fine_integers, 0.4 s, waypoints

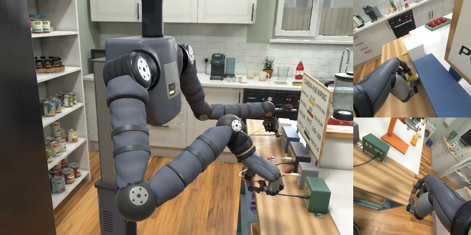R 448 -164 139, 0 0 -100, 100 0 0, 4, tips 18 33 106, 18 61 108, 6 43 74, -10 40 66, -22 39 59. L 485 636 33, 33 7 -94, 13 -99 -2, 3, tips 18 -34 106, 18 -59 108, 6 -45 63, -10 -43 56, -22 -42 51. Base. Camera 451 -962 607, -30 91 -30, 95 32 1
44829,-16432,13877,22238,22150,16,391,1760,3316,10608,1829,6085,10751,620,4327,7407,-968,4049,6559,-2160,3939,5948,48546,63637,3264,-30453,-1946,-5178,294,1814,-3400,10648,1811,-5899,10841,644,-4489,6267,-985,-4332,5558,-2165,-4154,5092,0,0,0

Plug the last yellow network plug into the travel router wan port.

45043,-16543,13804,22250,22162,-5,383,1814,3293,10611,1775,6135,10806,616,4328,7396,-968,4048,6567,-2141,3919,5896,50155,63622,3361,-30442,-1827,-5305,0,2192,-5876,8914,2424,-3499,8951,643,-4473,6189,-994,-4350,5510,-2123,-4151,5109,7,0,-4
